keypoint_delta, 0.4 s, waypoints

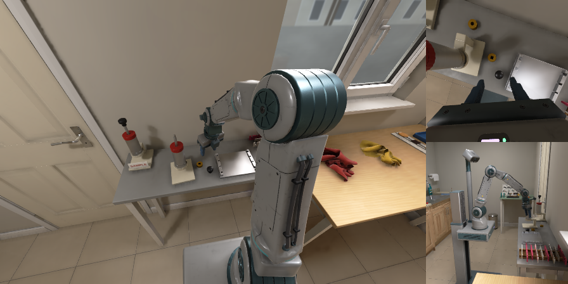R -22 514 515, -13 98 18, 82 0 57, 57. Base. Camera 684, 0 67 75, 100 0 0

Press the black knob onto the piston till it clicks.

R542561513509497443420497505 B500500500
